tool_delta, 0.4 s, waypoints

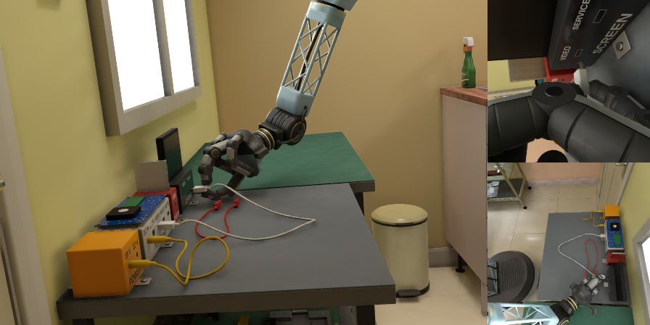R -115 263 1156, -74 30 -60, 25 95 17, 3, tips 0 4 162, 30 -52 58, 0 30 178, -30 -53 56. Camera 1126, -2 20 98, 100 10 0

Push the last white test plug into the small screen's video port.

R503501504500500500497t500508494i500503496m500482495r500503496
